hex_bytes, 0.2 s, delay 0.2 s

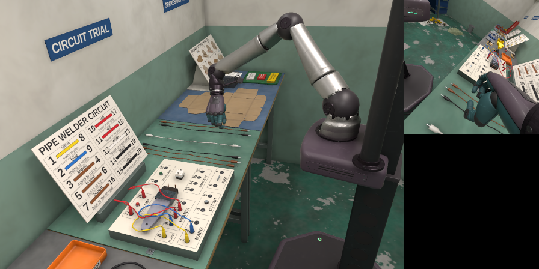R 45 667 1210, 14 99 -5, -26 -1 -97, 10, tips 17 29 106, 17 65 108, 6 44 75, -10 40 66, -21 39 60. Base. Camera 1591, -3 50 87, 100 7 0

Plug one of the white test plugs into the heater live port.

7E27329B48017F4839E5D800800800800800800800800800800800800800800800800800800
